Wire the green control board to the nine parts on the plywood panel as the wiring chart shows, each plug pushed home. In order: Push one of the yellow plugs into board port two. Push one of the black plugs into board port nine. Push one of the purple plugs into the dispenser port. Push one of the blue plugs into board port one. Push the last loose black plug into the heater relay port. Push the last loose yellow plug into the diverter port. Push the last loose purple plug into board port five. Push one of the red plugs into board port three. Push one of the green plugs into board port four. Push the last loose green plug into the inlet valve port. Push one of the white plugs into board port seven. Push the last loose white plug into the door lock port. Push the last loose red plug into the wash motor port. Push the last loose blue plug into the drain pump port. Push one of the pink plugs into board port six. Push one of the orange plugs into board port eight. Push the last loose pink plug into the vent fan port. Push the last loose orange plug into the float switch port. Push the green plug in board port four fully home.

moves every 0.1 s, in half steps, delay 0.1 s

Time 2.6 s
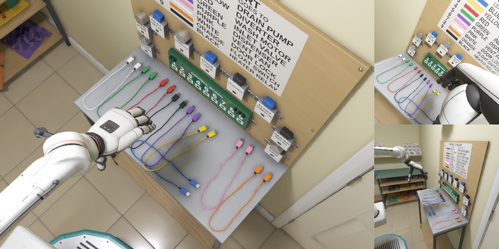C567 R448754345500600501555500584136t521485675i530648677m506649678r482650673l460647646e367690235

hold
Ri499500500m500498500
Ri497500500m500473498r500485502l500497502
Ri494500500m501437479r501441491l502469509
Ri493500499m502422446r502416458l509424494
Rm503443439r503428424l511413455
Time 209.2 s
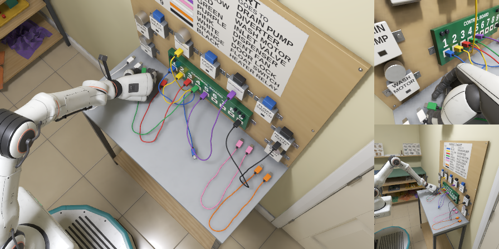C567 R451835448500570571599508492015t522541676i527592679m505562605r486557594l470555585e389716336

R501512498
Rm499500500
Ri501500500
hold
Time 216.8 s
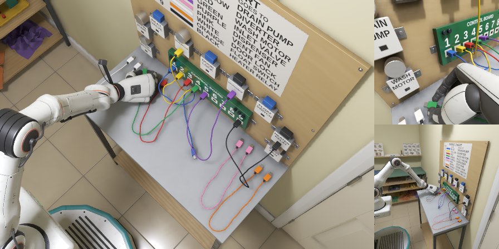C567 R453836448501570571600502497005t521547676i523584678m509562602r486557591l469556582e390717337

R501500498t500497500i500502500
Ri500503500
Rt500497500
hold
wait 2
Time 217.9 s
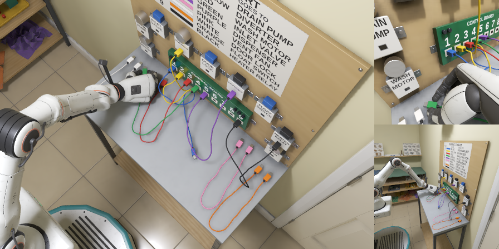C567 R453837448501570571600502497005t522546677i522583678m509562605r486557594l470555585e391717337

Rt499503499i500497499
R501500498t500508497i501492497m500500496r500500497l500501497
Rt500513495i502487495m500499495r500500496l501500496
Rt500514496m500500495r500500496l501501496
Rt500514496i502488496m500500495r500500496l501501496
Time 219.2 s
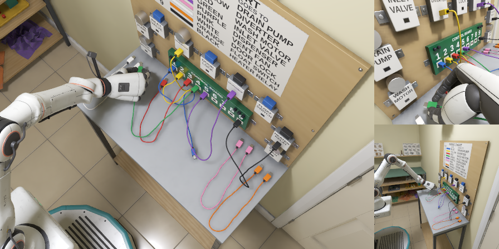C567 R449821441517570570597501474003t522548676i523581678m509563591r486558581l469558573e381708330

R486432480497536501500m500501498l500501499
R497418486497534501500r500502499
R505404491498532499500
R510396495498530499500
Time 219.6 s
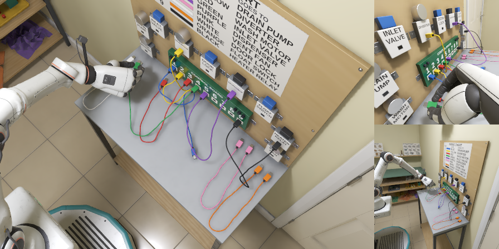C567 R448806438533570563588502453003t522548676i523581677m510564589r486560580l469559572e376705328

R513396499497528501500
R520394503497528501500
R526396505498526499500
R536408513498520499500
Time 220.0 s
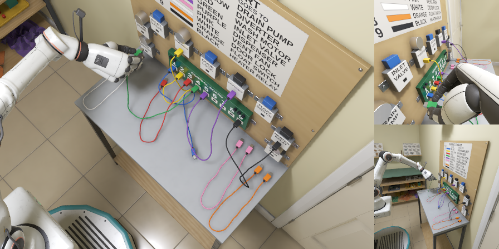C567 R453781438546571553575501434003t522548676i523581677m510564589r486560580l469559572e375705327

R546424519500514500500
R547448524501508498500
R534476523
R519492513
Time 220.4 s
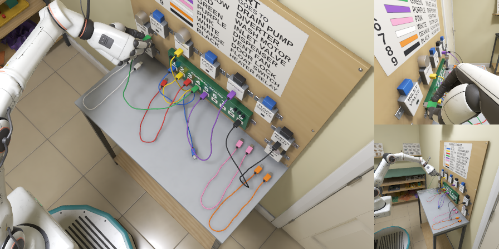C567 R461770442549572549571501429003t522548676i523581677m510564589r486560580l469559572e377709332

R507496503503500499500t502516495i502486495r499501499
Rt502514496i501488496
Rt502508498i501493498m500500499
Rt501507498i500495498
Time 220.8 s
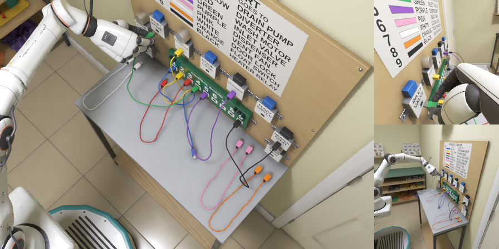C567 R462770444549571550571501429004t522548676i523582678m510564589r485561579l469560572e379711334

Ri501494498
hold
hold
hold
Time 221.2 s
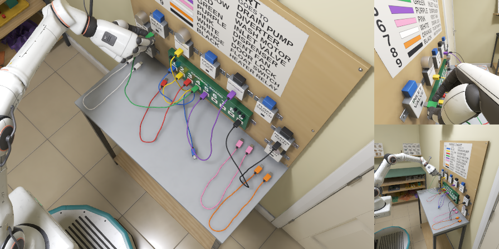C567 R462770444549571550571501429004t522548676i523583678m510564588r485561579l469560572e378711334

hold
hold
hold
hold
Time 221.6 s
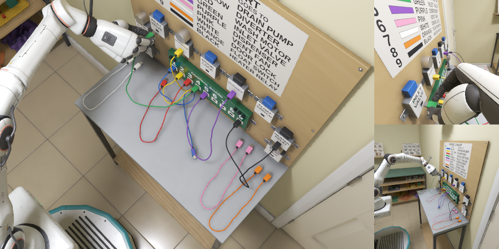C567 R462770444549571550571501429004t522548676i523583678m510564588r485561579l469560572e378711334

hold
hold
hold
hold
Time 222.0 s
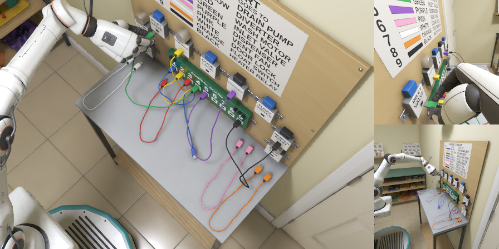C567 R462770444549571550571501429004t522548676i523583678m510564588r485561579l469560572e378711334

hold
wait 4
R504498501499502502500t501508498i501492498m500500501
R507498505i501491498
R510498508t501509498
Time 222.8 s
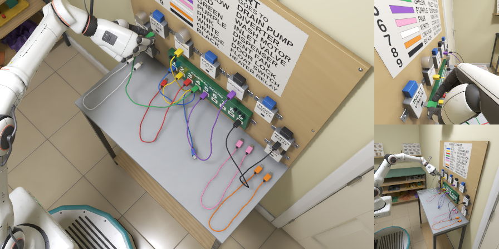C567 R463770444549572549570501429004t522548676i522583678m510564589r485561579l469560572e379711335

R511496506i502490497
R506498502
Rt502511497i502488496
Rt503513496i502485495
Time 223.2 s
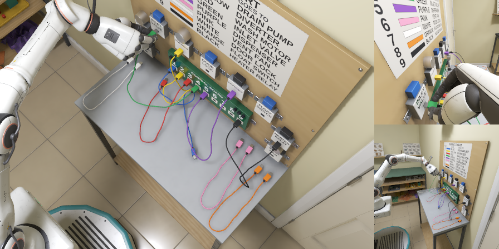C567 R464770446549572549570501428003t521549676i523583678m510564589r485561579l469560572e380713336

Rt503515495i502483494
Rt503517495i503481493
Rt504520493i504477491
R498498495
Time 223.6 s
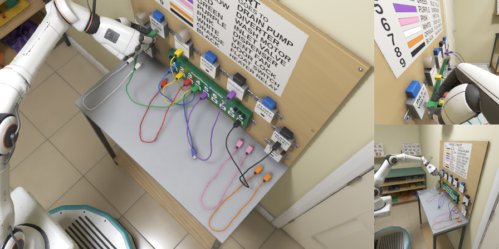C567 R464770446549572549570501429003t521549676i522583678m510564589r485561579l469560572e380713336

R494496493
R496496494500504500500t503518494i504480492
R500498494500510500500t501511497i502487496m500500499
R504500500t501509498i501490497
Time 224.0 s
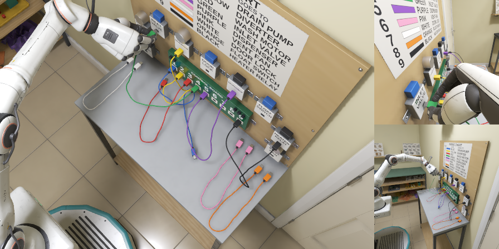C567 R464770445551572547567501426003t523549676i523582678m510564589r485561579l469560572e379714337

R509500505t501508498i501491497
R507498503
Rt502510497i502490496
Rt502513497i502487496
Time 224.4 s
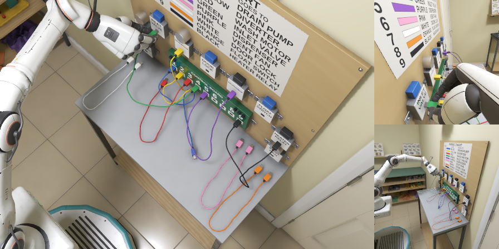C567 R465770446551572547567501426004t522548676i523582678m510564588r485561579l469560572e380716339

Rt502515496i502485495m499500501
Rt503517495i503483494
Rt503519494i503480493
Rt503522493i503478492
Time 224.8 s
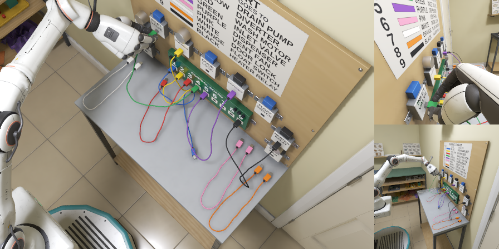C567 R465770446551572547567501426003t522549676i523582678m509564589r485561579l469560572e380716339

Ri503478492
R504496501
R509496505499502502500
R509498505
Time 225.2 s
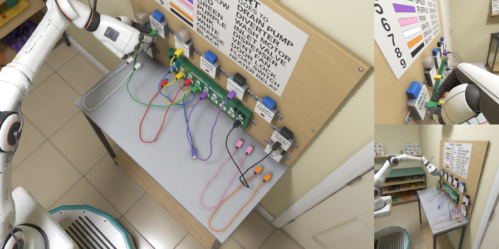C567 R465770447551572546566501425003t521549676i522582678m509564589r485561579l469560572e381717340

R506500502501502503500
R504498500
R504500501502502501500
R505500504504504501500
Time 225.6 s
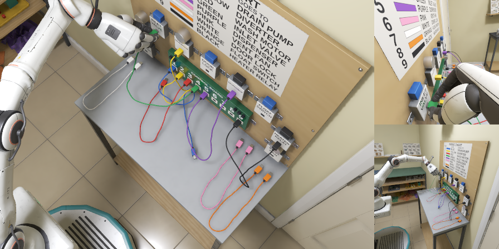C567 R466770447551573546566502425003t521549676i522582678m509564589r485561579l469560572e381718341

R508502507505508504500
R509502510507510505500
R510504512507510505500t506521493
R510506512505508504500
